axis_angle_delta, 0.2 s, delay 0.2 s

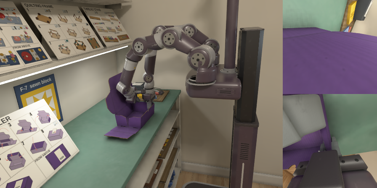R 402 -51 21, -1 -1 -100, -2 -100 1, 15. L 487 -46 87, -2 -78 -63, -3 -63 78, 0. Base. Camera -45 1172 561, 36 -88 -31, -93 -36 -8

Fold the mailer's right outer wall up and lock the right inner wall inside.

right position: 0.2 0.0 -0.1; rotation: 0.33 0.81 0.49 0.1; gripper: 0.7
left position: -0.2 -0.1 0.0; rotation: 0.99 -0.15 0.03 1.5
